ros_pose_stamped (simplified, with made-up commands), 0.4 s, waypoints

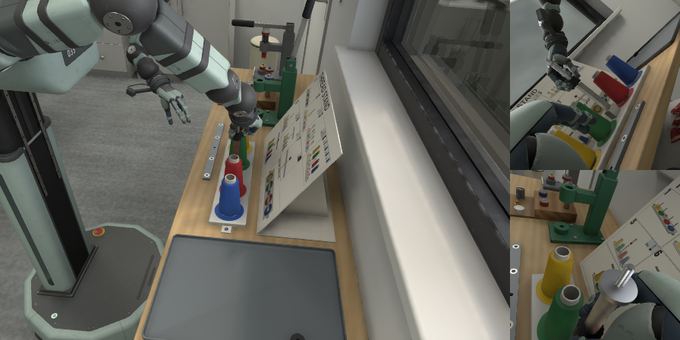R 496 0 918, -41 23 -89, 67 73 -12, 17, tips 12 25 104, 20 53 105, 6 57 106, -8 34 53. L 301 165 837, 36 -34 -87, -64 58 -49, 81, tips 13 11 103, 20 -89 104, 5 -89 105, -8 -34 56. Base. Camera 558 -787 1430, -1 78 -62, 100 6 7
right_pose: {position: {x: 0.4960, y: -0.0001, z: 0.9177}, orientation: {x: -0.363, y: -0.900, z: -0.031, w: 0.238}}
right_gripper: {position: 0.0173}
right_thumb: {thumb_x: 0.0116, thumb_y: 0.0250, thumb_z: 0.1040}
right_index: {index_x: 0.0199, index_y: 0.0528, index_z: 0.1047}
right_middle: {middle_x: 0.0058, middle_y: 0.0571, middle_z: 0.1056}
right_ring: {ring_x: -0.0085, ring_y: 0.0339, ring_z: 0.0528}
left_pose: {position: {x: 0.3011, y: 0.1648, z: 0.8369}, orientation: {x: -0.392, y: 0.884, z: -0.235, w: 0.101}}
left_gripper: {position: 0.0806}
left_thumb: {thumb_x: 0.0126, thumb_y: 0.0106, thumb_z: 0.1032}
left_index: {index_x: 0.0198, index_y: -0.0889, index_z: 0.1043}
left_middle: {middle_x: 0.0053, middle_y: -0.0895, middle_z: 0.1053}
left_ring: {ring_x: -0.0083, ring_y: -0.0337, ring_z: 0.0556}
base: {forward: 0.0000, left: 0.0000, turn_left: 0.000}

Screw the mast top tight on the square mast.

right_pose: {position: {x: 0.4960, y: -0.0001, z: 0.9177}, orientation: {x: -0.698, y: -0.674, z: -0.120, w: 0.209}}
right_gripper: {position: 0.0023}
right_thumb: {thumb_x: 0.0160, thumb_y: 0.0443, thumb_z: 0.0972}
right_index: {index_x: 0.0188, index_y: 0.0456, index_z: 0.1021}
right_middle: {middle_x: 0.0041, middle_y: 0.0432, middle_z: 0.0996}
right_ring: {ring_x: -0.0085, ring_y: 0.0339, ring_z: 0.0498}
left_pose: {position: {x: 0.3008, y: 0.1653, z: 0.8365}, orientation: {x: -0.393, y: 0.884, z: -0.234, w: 0.102}}
left_thumb: {thumb_x: 0.0126, thumb_y: 0.0103, thumb_z: 0.1033}
left_index: {index_x: 0.0199, index_y: -0.0890, index_z: 0.1043}
left_middle: {middle_x: 0.0054, middle_y: -0.0895, middle_z: 0.1053}
left_ring: {ring_x: -0.0084, ring_y: -0.0333, ring_z: 0.0556}
base: {forward: -0.0004, left: -0.0002, turn_left: 0.000}
